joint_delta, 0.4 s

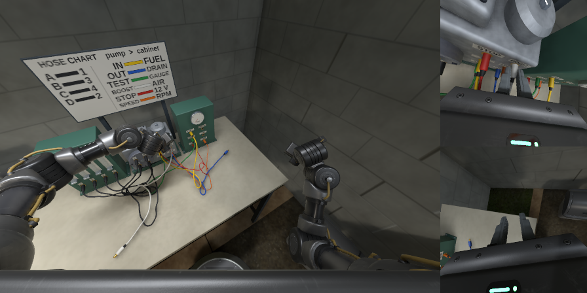R joints 16 2 12 121 -35 -102 61, 543 -339 189, 57 -23 -79, -60 -77 -21, 25. L joints 60 42 -72 98 -50 -53 155, 654 276 158, 70 4 -72, 46 -79 40, 14. Torso joints 874. Base. Head 0 48. Camera 122 -2 718, 67 0 -74, 0 -100 0

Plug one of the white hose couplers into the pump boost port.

R504505492490497502511500 L508506511464504564462486 B500500500
